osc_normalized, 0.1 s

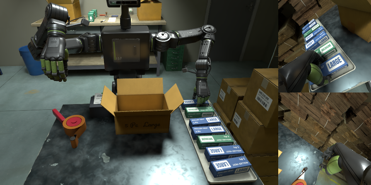R 557 -221 364, 0 0 -100, 100 0 0, 20, tips 15 30 125, 21 64 125, 4 64 126, -12 65 122, -27 67 109. L 295 398 38, -14 -9 -99, -99 -2 14, 29, tips 15 -15 124, 15 -75 126, 6 -44 74, -10 -40 66, -21 -39 60. Base. Camera 1200 26 680, -85 4 -53, 5 100 0

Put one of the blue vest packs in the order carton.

[0.000, 0.000, 0.000, 0.000, 0.000, 0.000, 0.59, 0.000, 0.000, 0.000, 0.000, 0.000, 0.000, 0.000, 0.000, 0.000, 0.000, 0.000, 0.000, 0.000, 0.000, 0.000, 0.001, 0.001, 0.037, 0.000, 0.000, 0.000, 0.74, 0.000, 0.000, 0.000, 0.000, 0.000, 0.000, 0.000, 0.000, 0.000, 0.000, 0.000, 0.000, 0.006, 0.000, -0.001, 0.000, 0.000, 0.000]
